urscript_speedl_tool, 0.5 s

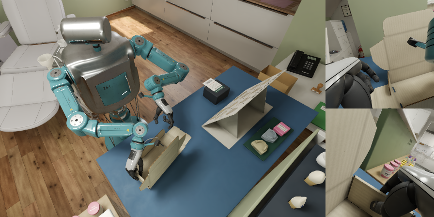R -162 854 297, 14 93 -35, -58 -21 -79, 0, tips 17 39 123, 16 57 125, 7 45 62. L -46 785 528, -18 85 -50, -83 14 55, 41, tips 15 -9 117, 16 -85 118, 6 -44 74. Base. Camera 898, -5 77 63, 100 6 0

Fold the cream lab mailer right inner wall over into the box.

speedl(in_tool([0.001, 0.020, 0.005, 0.04, 0.02, -0.08]), a=5) # right
rq_move(255) # right
set_thumb([0.000, 0.000, 0.000]) # right
set_index([0.000, 0.000, 0.000]) # right
set_middle([0.000, 0.000, 0.000]) # right
speedl(in_tool([0.007, 0.022, 0.000, 0.05, -0.09, -0.06]), a=5) # left
rq_move(145) # left
set_thumb([0.000, 0.000, 0.000]) # left
set_index([0.000, 0.000, 0.000]) # left
set_middle([0.000, 0.000, 0.000]) # left
set_base([0.000, 0.000, 0.000])
